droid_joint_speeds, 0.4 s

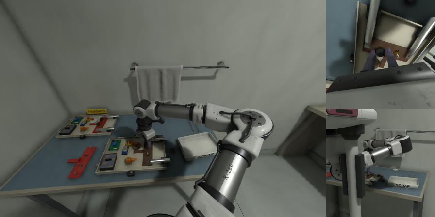R joints 54 108 -89 121 106 -82 125, 645 56 35, 0 -1 -100, -86 -51 0, 29. Torso joints 481. Base. Camera 259 -5 519, 83 -5 -56, -6 -100 0

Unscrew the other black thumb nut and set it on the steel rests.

[-0.01, 0.10, -0.06, -0.02, 0.08, 0.09, 1.10, 0.89, 0.001, 0.000, 0.000, 0.000]
